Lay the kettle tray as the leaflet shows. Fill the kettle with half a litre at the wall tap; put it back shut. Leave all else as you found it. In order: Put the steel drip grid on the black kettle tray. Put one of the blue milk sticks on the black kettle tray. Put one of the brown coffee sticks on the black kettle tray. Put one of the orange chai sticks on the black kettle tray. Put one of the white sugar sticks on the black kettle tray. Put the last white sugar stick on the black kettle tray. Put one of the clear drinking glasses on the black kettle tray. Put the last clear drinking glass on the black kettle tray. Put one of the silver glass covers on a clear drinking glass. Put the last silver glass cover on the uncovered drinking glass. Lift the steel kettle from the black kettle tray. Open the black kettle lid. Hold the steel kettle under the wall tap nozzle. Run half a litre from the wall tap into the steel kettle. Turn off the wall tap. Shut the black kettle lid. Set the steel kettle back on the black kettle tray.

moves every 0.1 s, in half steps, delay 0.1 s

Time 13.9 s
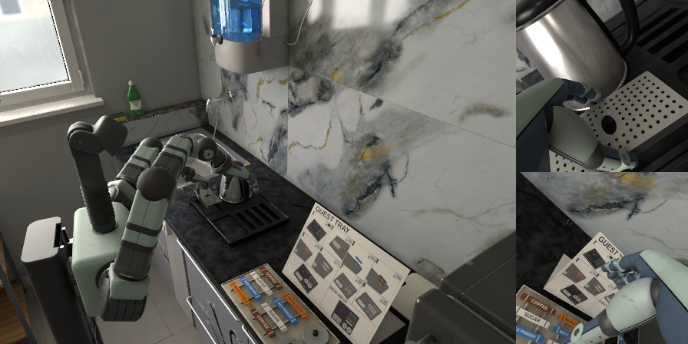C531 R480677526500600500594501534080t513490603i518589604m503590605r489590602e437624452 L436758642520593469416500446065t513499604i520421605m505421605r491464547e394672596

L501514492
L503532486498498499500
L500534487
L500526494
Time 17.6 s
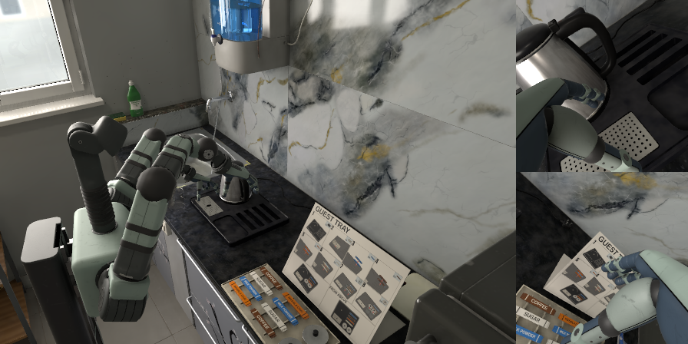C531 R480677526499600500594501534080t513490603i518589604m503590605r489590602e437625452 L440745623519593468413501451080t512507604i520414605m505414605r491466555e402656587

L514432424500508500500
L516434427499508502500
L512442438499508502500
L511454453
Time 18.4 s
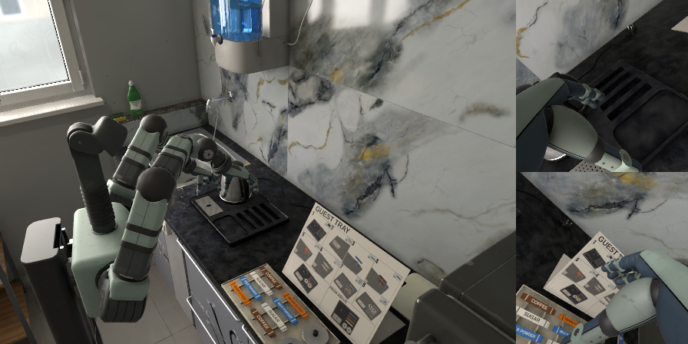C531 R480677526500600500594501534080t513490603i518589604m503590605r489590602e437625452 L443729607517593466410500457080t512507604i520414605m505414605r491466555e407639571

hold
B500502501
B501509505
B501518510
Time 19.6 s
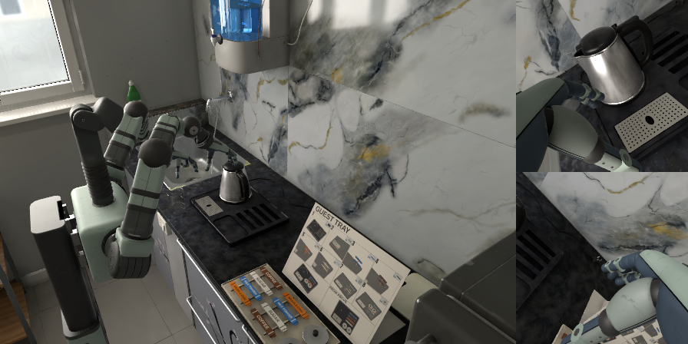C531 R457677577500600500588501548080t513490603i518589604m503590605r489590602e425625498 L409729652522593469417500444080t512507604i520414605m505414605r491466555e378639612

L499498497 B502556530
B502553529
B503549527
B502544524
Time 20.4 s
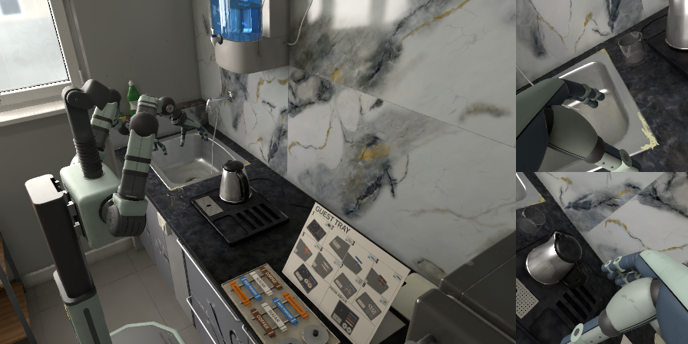C531 R427677624500600499580501560080t513490603i518589604m503590605r489590602e409624539 L369729691526592472426500432080t512507604i520414605m505414605r491466555e345639645

hold
L503496492502500501500
hold
hold
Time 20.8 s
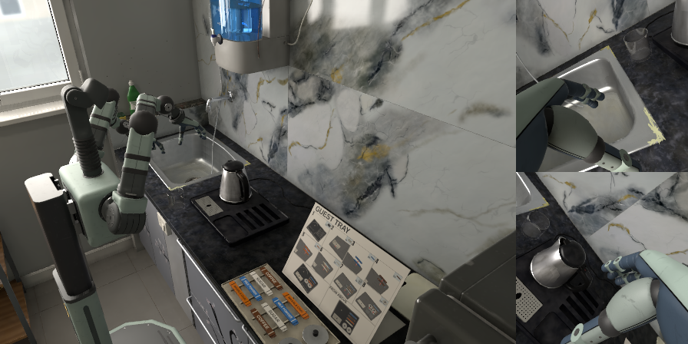C531 R428677623499600500580501560080t513490603i518589604m503590605r489590602e408624541 L369729690525593473426500432080t512507604i520414605m505414605r491466555e345639646

hold
hold
hold
hold
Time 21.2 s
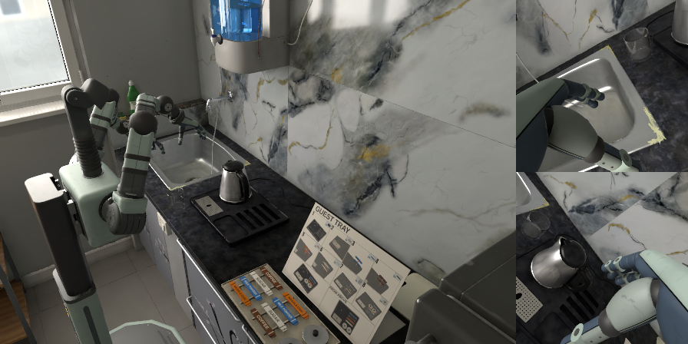C531 R427677625500600499580501560080t513490603i518589604m503590605r489590602e408625541 L369729691526593472426500432080t512507604i520414605m505414605r491466555e344639646

hold
hold
hold
Rr500498500
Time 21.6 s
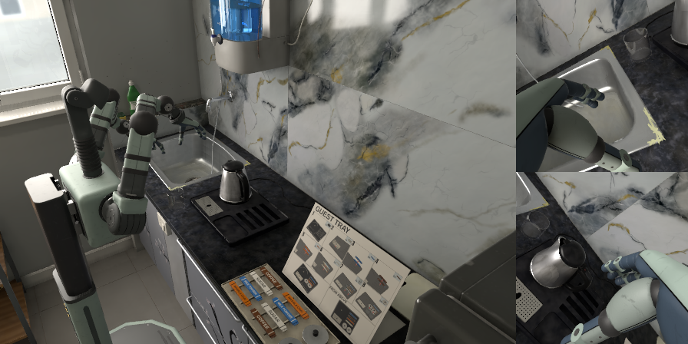C531 R427677624500600500580501560080t513490603i518589604m503590605r489590602e408625541 L369729691526593473426500432080t512507604i520414605m505414605r491466555e344639646

Ri501500500m501500500r500479500
Ri502500500r501454487
Rm502500500r502450465
Rr502467454
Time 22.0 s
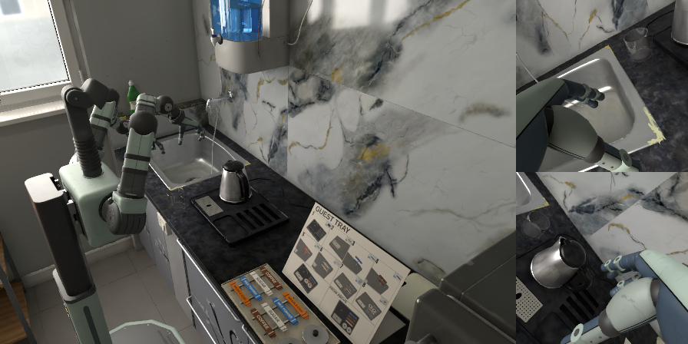C531 R427677624500600499580501560080t513490603i519589604m504590605r490545589e408625541 L369729691526593472426500432080t512507604i520414605m505414605r491466555e344639646

Rr501489469
Rr501498486
Rr500500496
hold
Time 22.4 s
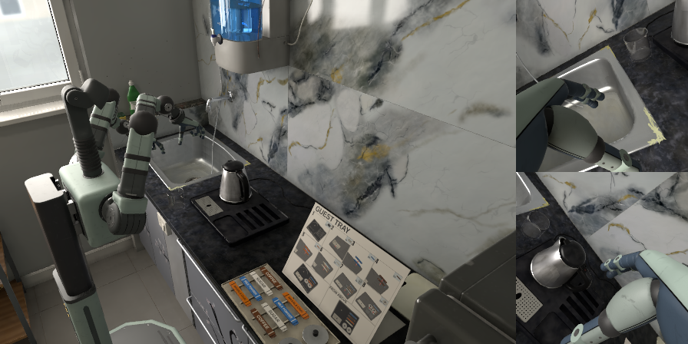C531 R427677624500600499580501560080t513489603i520589604m505590605r492534557e408625541 L369729691526593472426500432080t512507604i520414605m505414605r491466555e344639646

R504500495
R515500494500500497500r500500499
R530500490
R545502486501498496500e509498492
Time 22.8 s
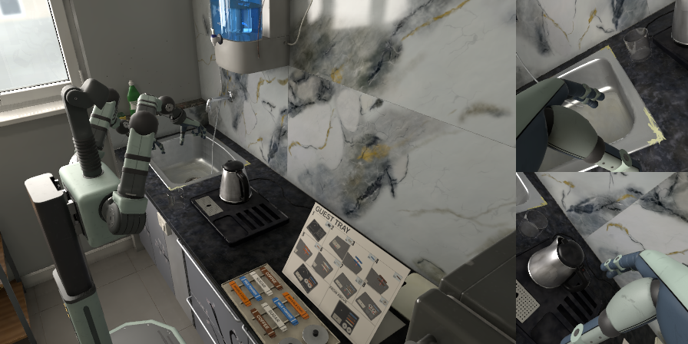C531 R432677623501600499580500560080t513489603i520589604m505590605r492534555e409625541 L369729691526593472426500432080t512507604i520414605m505414605r491466555e344639646

R560504483499498494500e510496487
R572504477499498492500e515498486
R586508469497498490500e520498483
R596512459496498492500e523498480
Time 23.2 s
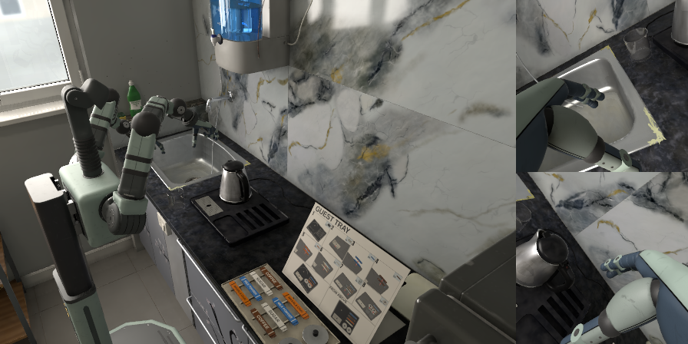C531 R447678619507600498579496562080t513489603i520589604m505590605r492534555e412624537 L369729691526593472426500432080t512507604i520414605m505414605r491466555e344639646

R603516449495498494500e525498474
R607520437496498495500e527500470
R609526424496498495500e528500466
R611534411495498496500e530500463
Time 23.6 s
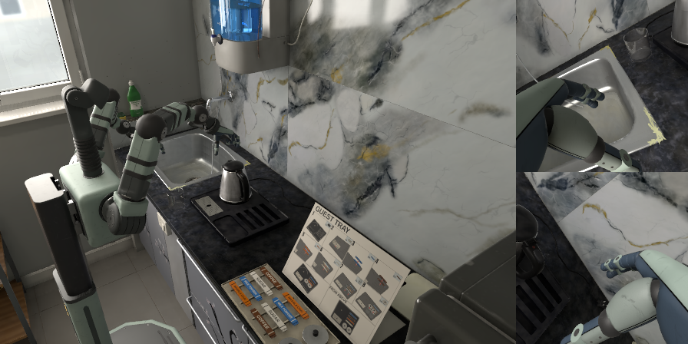C531 R473684604511599494577495563080t513489603i520589604m505590605r492534555e418623529 L369729691526593472426500432080t512507604i520414605m505414605r491466555e344639646

R605540399496498499500e532502461
R598546389498500503500e531504458
R588554379498500506500e531506456
R574560371500500507500e530508453
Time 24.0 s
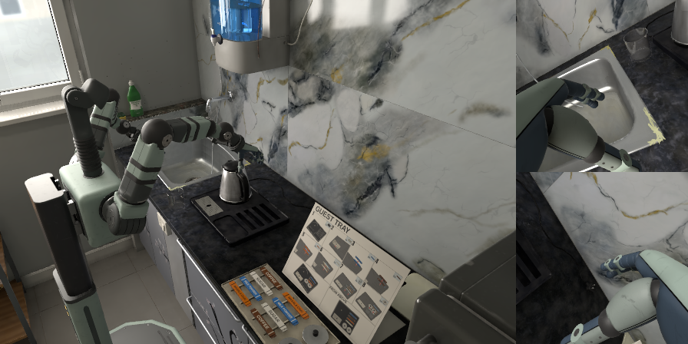C531 R494695580508599492577499564080t513489603i520589604m505590605r492534555e424624519 L369729691526593472426500432080t512507604i520414605m505414605r491466555e344639646

R559564367501502508500e527510450
R543564370506502509500e526512452
R529566372507504510500e524512451
R515568374509504512500e523514452
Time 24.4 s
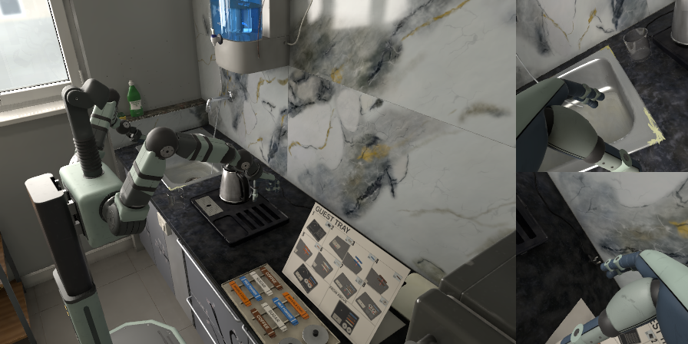C531 R503709552500600496578502562080t513489603i520589604m505590605r492534555e429626508 L369729691526593473426500432080t512507604i520414605m505414605r491466555e344639646

R500566383510504510500e521516456
R490560393510506510500e517516458
R483554405513508510500e516516459
R478548416514508508500e515516464
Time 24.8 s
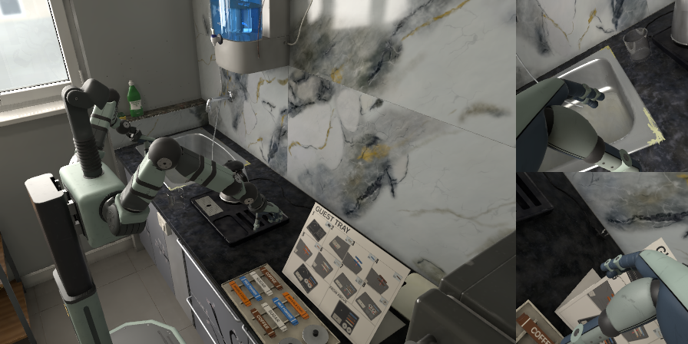C531 R501722530493600506581502559080t513489603i520589604m505590605r492534555e433629498 L369729691526593473426500432080t512507604i520414605m505414605r491466555e344639646

R473544425512506507500e511516468
R472536437511506506500e509514472
R474528451509508504500e506512475
R476524459508506503500e506510479
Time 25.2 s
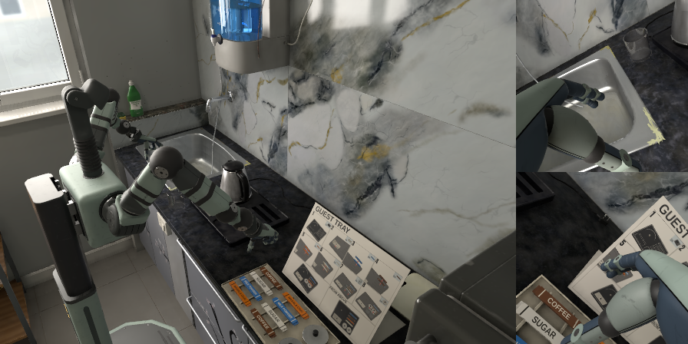C531 R496729519490599513583501556080t513489603i520589604m505590605r492534555e434632491 L369729691526593473426500432080t512507604i520414605m505414605r491466555e344639646

R481518468506506502500e506510485
R487512478506504502500e504508491
R491506486e504506495
hold
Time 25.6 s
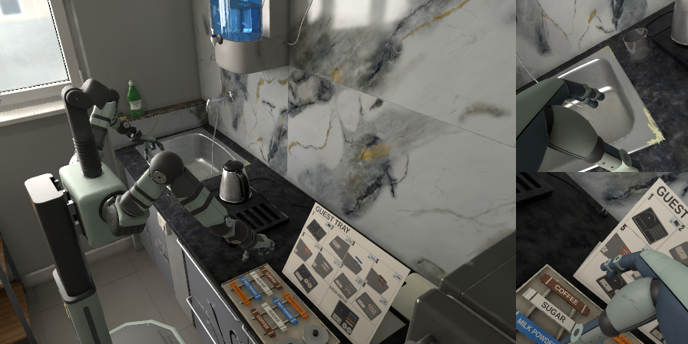C531 R493733514489598518585500553080t513489603i520589604m505590605r492534555e435633488 L369729691525593473426500432080t512507604i520414605m505414605r491466555e344639646

hold
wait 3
R497498498
hold
hold
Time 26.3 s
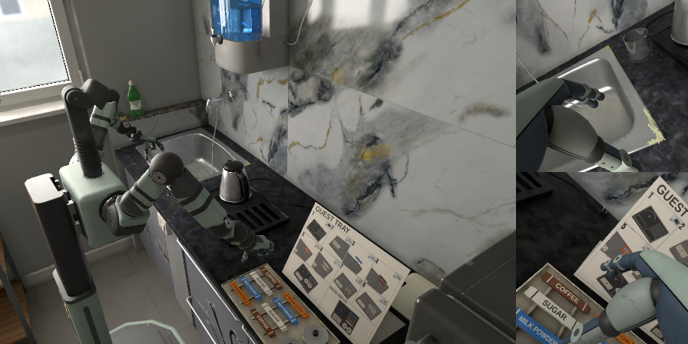C531 R493732514489598518585500553080t513489603i520589604m505590605r492534555e435633488 L369729691526593473426500432080t512507604i520414605m505414605r491466555e344639646

R497516500t500501500i500496501m500499500e517508510
R497538500t500504501i500493501m500496500e533520520
R498558499t500507501i500490501m500492500e543534510
R500570497500502500500t500510501i500490500m500490500
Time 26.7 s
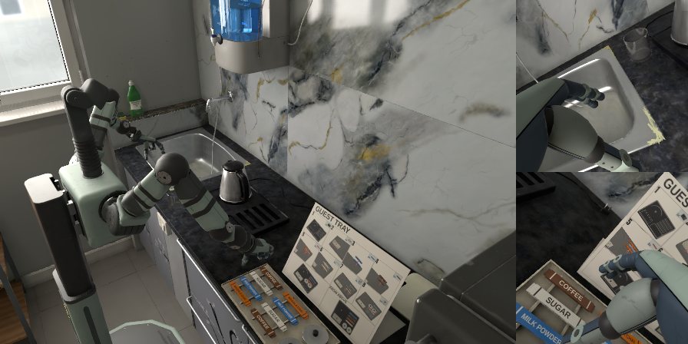C531 R493740514489598517585500553078t513493604i520582606m505586605r492534555e441637490 L369729691526593472426500432080t512507604i520414605m505414605r491466555e344639646

R498572496t500511500i500490500m500489500
R495570496500500500500t500511500i500490500m500489500
R496554499t500511500i500489500m500489500
R498538499t500511500i500490500m500489500
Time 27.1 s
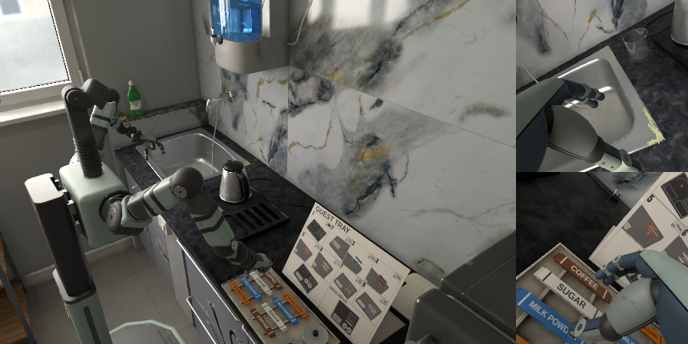C531 R493756514489598518585500553048t513508605i520567606m505570605r492534555e449647487 L369729691525593473426500432080t512507604i520414605m505414605r491466555e344639646

R498518499t500511500i500496500m500490500
R497504500t500504500i500496500m500495500
Rt500503500m500496500
Rt500502500i500497500
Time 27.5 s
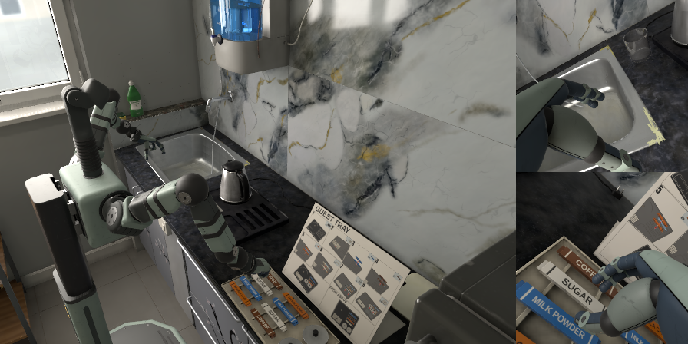C531 R493757514489598518585500553034t513515605i520562605m505563605r492534555e450650487 L369729691526593473426500432080t512507604i520414605m505414605r491466555e344639646

R497500498t499500500i500499500
R490514497t500503500i500498500m500498500
R481530496t500501500i500501500m500500499
R476542495500502500500m500501500
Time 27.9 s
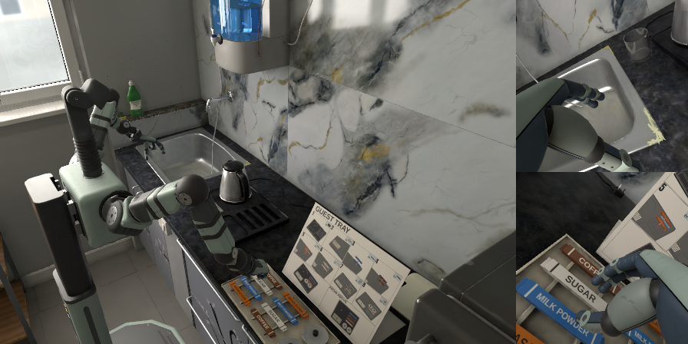C531 R491761513489598518585500553031t513517605i520560605m505561605r492534555e451652486 L369729691526593473426500432080t512507604i520414605m505414605r491466555e344639646

R476548495m500501500
R484542498
R492532497
R497518498
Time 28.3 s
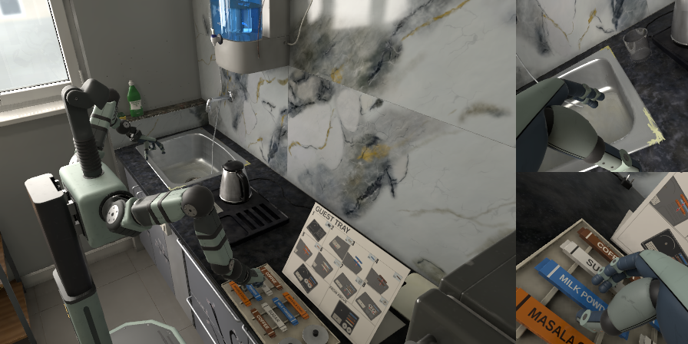C531 R488770513489598518585500552032t513517605i520562606m505562605r492534555e454659483 L369729691525593473426500432080t512507604i520414605m505414605r491466555e344639646

hold
hold
R498498499
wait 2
Rt501507500i498495500m498501500
Rt501508500i498491500m498492500
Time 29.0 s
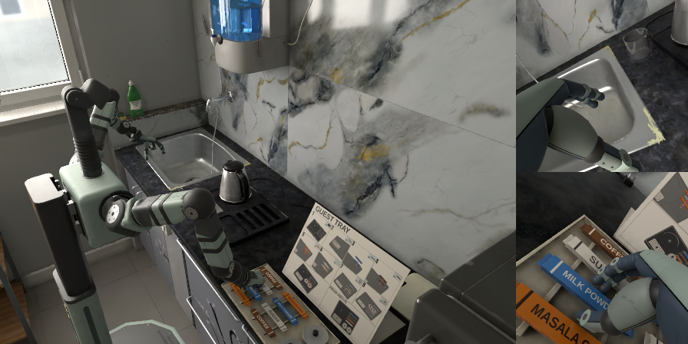C531 R488771513489598518585500552032t513517605i520562606m505561605r492534555e454660483 L369729691525593473426500432080t512507604i520414605m505414605r491466555e344639646

Rm498490500
hold
Rm499496500
R497498500
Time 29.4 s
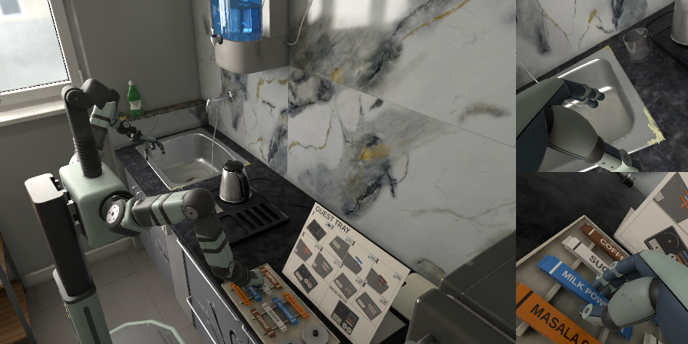C531 R488771513489598518585500552017t514524605i518554606m503553605r492534555e454660483 L369729691525593473426500432080t512507604i520414605m505414605r491466555e344639646

hold
hold
hold
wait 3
R498474499
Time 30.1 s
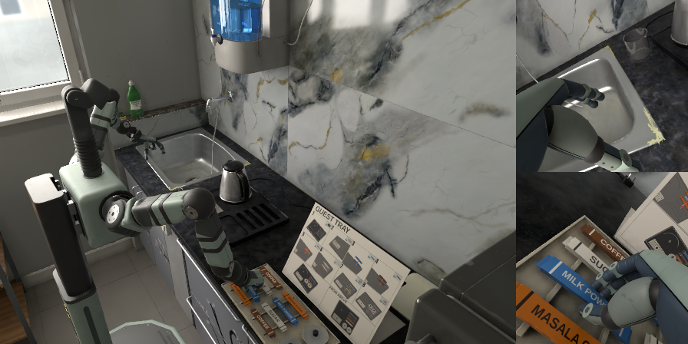C531 R487770513489598518585500552016t514524605i518553606m502552605r492534555e454660483 L369729691526593473426500432080t512507604i520414605m505414605r491466555e344639646

R500450500
R499444504
R502454511
R515468534
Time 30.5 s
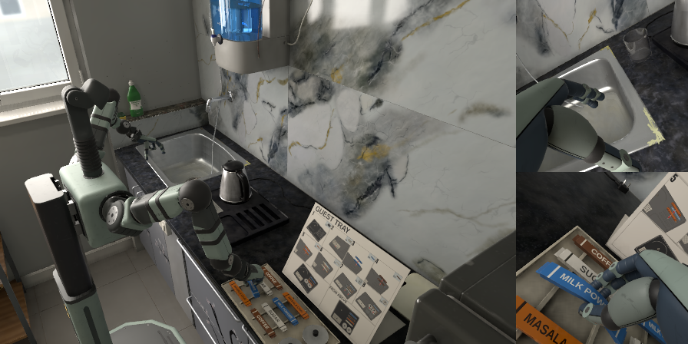C531 R488761514489598518585500552016t514524605i518553606m502552605r492534555e451651487 L369729691526593473426500432080t512507604i520414605m505414605r491466555e344639646

R527482558
R536490579
R539492592
R539494599
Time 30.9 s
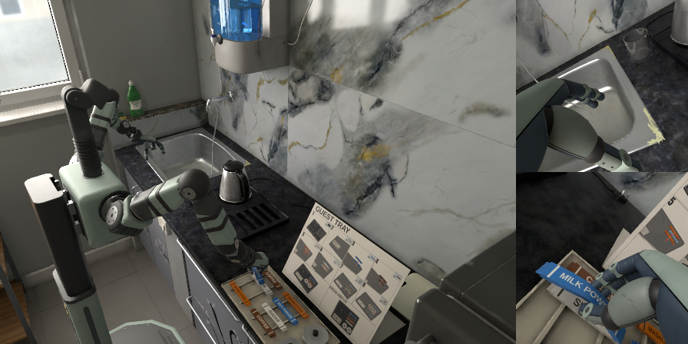C531 R495758530489598518585501552016t514524605i518553606m502552605r492534555e453649497 L369729691525593473426500432080t512507604i520414605m505414605r491466555e344639646

R535496601
R531496598
R530496600501498498500
R529496602
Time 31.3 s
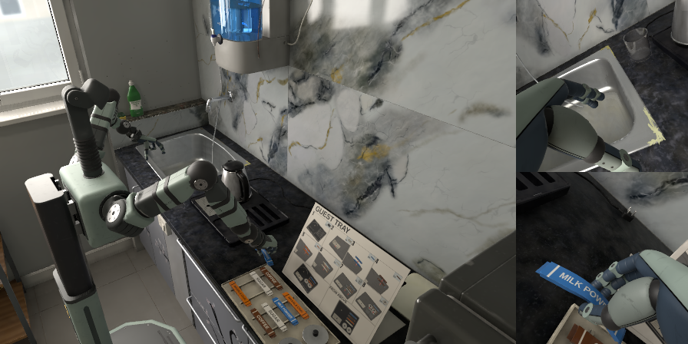C531 R502757550488598517585501552016t514524605i518553606m502552605r492534555e455652512 L369729691525593473426500432080t512507604i520414605m505414605r491466555e344639646

R526496602
R523496602
R521496603
R516494602
